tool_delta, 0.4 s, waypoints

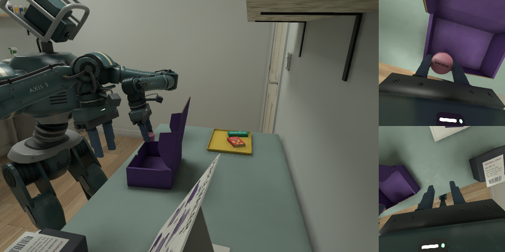R -216 300 612, 16 98 -7, -39 -1 -92, 38. L -156 406 954, 27 96 -2, -12 2 -99, 48. Base. Camera 523, 1 35 94, 100 -2 0

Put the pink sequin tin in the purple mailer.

R500500500 L510629514499501500495 B500500500
